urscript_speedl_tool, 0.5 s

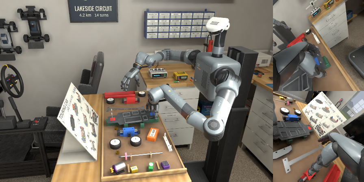R -28 565 1315, 1 100 0, -79 1 -62, 96, tips 17 -13 122, 29 106 123, 6 107 125, -18 107 121. L 120 676 1131, 6 100 1, 14 0 -99, 65, tips 17 -6 123, 27 -88 124, 6 -86 125, -16 -89 121. Base. Camera 737, 0 41 91, 100 -1 0

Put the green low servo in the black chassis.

speedl(in_tool([0.000, 0.000, 0.000, 0.00, 0.00, 0.00]), a=5) # right
rq_move(0) # right
set_thumb([0.000, 0.000, 0.000]) # right
set_index([0.000, 0.000, 0.000]) # right
set_middle([0.000, 0.000, 0.000]) # right
set_ring([0.000, 0.000, 0.000]) # right
speedl(in_tool([-0.002, 0.088, -0.063, -0.03, 0.20, 0.30]), a=5) # left
rq_move(135) # left
set_thumb([0.005, -0.061, -0.013]) # left
set_index([-0.004, 0.035, -0.005]) # left
set_middle([0.000, 0.018, -0.004]) # left
set_ring([0.000, 0.009, 0.000]) # left
set_base([0.000, 0.000, 0.000])
